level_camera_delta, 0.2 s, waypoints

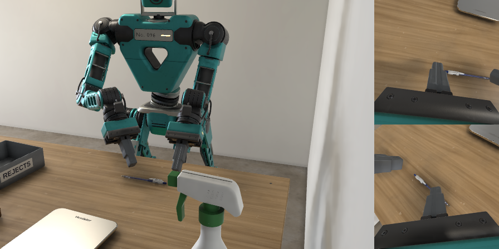R -151 429 927, 38 71 -60, -84 0 -54, 0. L -24 428 893, -22 72 -66, -95 0 31, 0. Camera 481, 0 33 95, 100 -1 0

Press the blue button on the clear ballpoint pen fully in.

R492487507500500500540 L506487506500500500540
